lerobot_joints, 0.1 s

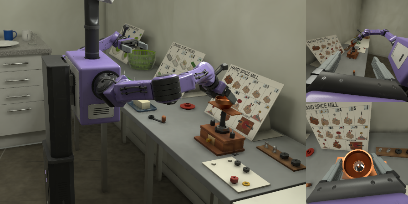R joints 130 66 54 118 61 49 28, 590 -228 225, 72 25 -64, 34 -94 0, 85. L joints 129 116 71 120 5 -84 136, 371 323 344, 31 -95 -7, -95 -30 -7, 94. Torso joints 748. Base. Camera -345 -1723 784, 35 88 -32, 93 -36 3
{"right_j1.pos": 130.5, "right_j2.pos": 66.1, "right_j3.pos": 54.5, "right_j4.pos": 117.7, "right_j5.pos": 61.2, "right_j6.pos": 49.5, "right_j7.pos": 28.1, "right_grip.pos": 90, "left_j1.pos": 129.2, "left_j2.pos": 116.4, "left_j3.pos": 71.4, "left_j4.pos": 119.9, "left_j5.pos": 4.6, "left_j6.pos": -83.6, "left_j7.pos": 136.5, "left_grip.pos": 100, "t1.pos": 748.2, "forward.pos": 0.0, "left.pos": 0.0, "turn_left.pos": 0.0}

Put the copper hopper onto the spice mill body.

{"right_j1.pos": 126.3, "right_j2.pos": 66.4, "right_j3.pos": 52.6, "right_j4.pos": 118.7, "right_j5.pos": 54.7, "right_j6.pos": 45.3, "right_j7.pos": 34.1, "right_grip.pos": 80, "left_j1.pos": 129.2, "left_j2.pos": 116.4, "left_j3.pos": 71.4, "left_j4.pos": 119.9, "left_j5.pos": 4.6, "left_j6.pos": -83.6, "left_j7.pos": 136.4, "left_grip.pos": 100, "t1.pos": 748.3, "forward.pos": 0.0, "left.pos": 0.0, "turn_left.pos": 0.0}
